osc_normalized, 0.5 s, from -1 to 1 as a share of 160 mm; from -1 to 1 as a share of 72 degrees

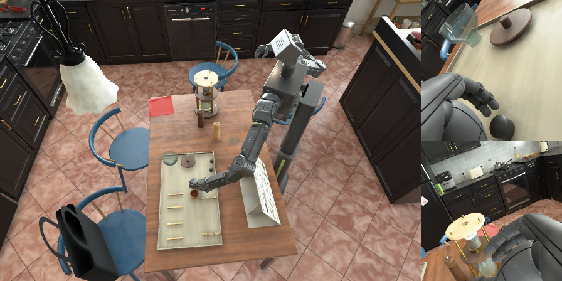R 300 -341 448, 8 86 -50, 100 -9 0, 27, tips 13 20 105, 18 59 106, 3 59 106, -11 60 102, -23 61 92. L 325 535 29, 0 -1 -100, -98 19 0, 39, tips 13 -14 104, 20 -65 105, 5 -65 105, -8 -34 55, -18 -33 50. Base. Camera -83 1112 1516, 27 -52 -81, -89 -46 0

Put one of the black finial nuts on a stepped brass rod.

[0.000, 0.000, 0.000, 0.000, 0.000, 0.000, 0.33, 0.000, 0.000, 0.000, 0.000, 0.000, 0.000, 0.000, 0.000, 0.000, 0.000, 0.000, 0.000, 0.000, 0.000, 0.000, -0.002, 0.002, -0.010, 0.000, 0.000, 0.000, 0.27, 0.000, -0.035, -0.001, 0.000, 0.031, 0.000, 0.000, 0.026, -0.001, 0.000, 0.000, 0.000, 0.000, 0.000, 0.000, 0.000, 0.000, 0.000]
